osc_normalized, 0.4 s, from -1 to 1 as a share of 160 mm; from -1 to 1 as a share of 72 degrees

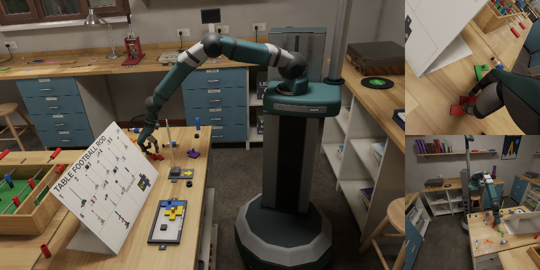R 322 -578 842, -13 30 -94, 37 -87 -33, 10, tips 15 29 124, 15 64 126, 7 44 74. Base. Camera 1312 106 1608, -79 -34 -51, -34 93 -9

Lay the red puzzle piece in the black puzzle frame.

[0.000, -0.002, -0.066, 0.000, 0.000, 0.000, 0.97, 0.001, 0.002, 0.000, 0.006, -0.027, 0.001, 0.000, 0.000, 0.000, 0.000, 0.000, 0.000]
